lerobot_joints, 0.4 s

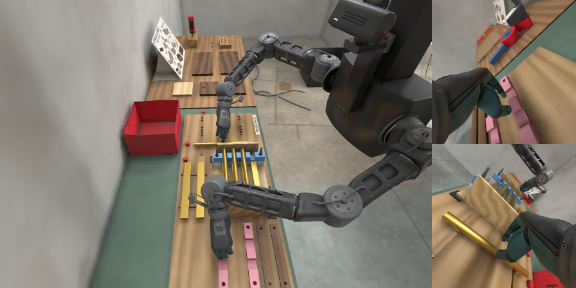R joints 91 73 -106 110 114 -38 -57, 505 -250 849, 20 6 -98, 26 96 11, 12, tips 15 28 124, 15 66 126, 6 44 74, -10 40 66. L joints 76 19 -77 54 41 -108 100, 668 261 850, -16 5 -99, -26 -97 0, 11, tips 15 -28 124, 15 -65 125, 6 -43 74, -10 -40 66. Torso joints 254. Base. Camera 780 605 1698, -19 -68 -70, -96 29 -1
{"right_j1.pos": 91.2, "right_j2.pos": 72.6, "right_j3.pos": -106.3, "right_j4.pos": 109.6, "right_j5.pos": 114.4, "right_j6.pos": -38.1, "right_j7.pos": -57.1, "right_grip.pos": 13, "right_thumb_x.pos": 15.0, "right_thumb_y.pos": 27.7, "right_thumb_z.pos": 124.3, "right_index_x.pos": 15.4, "right_index_y.pos": 65.9, "right_index_z.pos": 125.8, "right_middle_x.pos": 6.1, "right_middle_y.pos": 43.8, "right_middle_z.pos": 74.1, "right_ring_x.pos": -9.7, "right_ring_y.pos": 39.8, "right_ring_z.pos": 65.7, "left_j1.pos": 76.3, "left_j2.pos": 18.7, "left_j3.pos": -76.9, "left_j4.pos": 53.6, "left_j5.pos": 40.7, "left_j6.pos": -108.0, "left_j7.pos": 100.0, "left_grip.pos": 12, "left_thumb_x.pos": 14.7, "left_thumb_y.pos": -28.1, "left_thumb_z.pos": 124.3, "left_index_x.pos": 15.2, "left_index_y.pos": -65.2, "left_index_z.pos": 125.4, "left_middle_x.pos": 6.5, "left_middle_y.pos": -43.2, "left_middle_z.pos": 74.1, "left_ring_x.pos": -9.9, "left_ring_y.pos": -39.8, "left_ring_z.pos": 65.9, "t1.pos": 253.6, "forward.pos": 0.0, "left.pos": 0.0, "turn_left.pos": 0.0}

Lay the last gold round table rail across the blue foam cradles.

{"right_j1.pos": 92.6, "right_j2.pos": 72.1, "right_j3.pos": -108.9, "right_j4.pos": 109.4, "right_j5.pos": 114.9, "right_j6.pos": -36.8, "right_j7.pos": -57.8, "right_grip.pos": 12, "right_thumb_x.pos": 15.1, "right_thumb_y.pos": 27.6, "right_thumb_z.pos": 124.3, "right_index_x.pos": 15.3, "right_index_y.pos": 65.8, "right_index_z.pos": 125.7, "right_middle_x.pos": 5.7, "right_middle_y.pos": 43.5, "right_middle_z.pos": 73.6, "right_ring_x.pos": -9.7, "right_ring_y.pos": 39.9, "right_ring_z.pos": 65.4, "left_j1.pos": 76.3, "left_j2.pos": 18.7, "left_j3.pos": -76.9, "left_j4.pos": 53.6, "left_j5.pos": 40.7, "left_j6.pos": -108.1, "left_j7.pos": 100.0, "left_grip.pos": 12, "left_thumb_x.pos": 14.9, "left_thumb_y.pos": -28.4, "left_thumb_z.pos": 124.4, "left_index_x.pos": 14.6, "left_index_y.pos": -66.1, "left_index_z.pos": 125.6, "left_middle_x.pos": 6.4, "left_middle_y.pos": -43.2, "left_middle_z.pos": 73.6, "left_ring_x.pos": -9.9, "left_ring_y.pos": -39.8, "left_ring_z.pos": 66.0, "t1.pos": 253.1, "forward.pos": 0.0, "left.pos": 0.0, "turn_left.pos": 0.0}
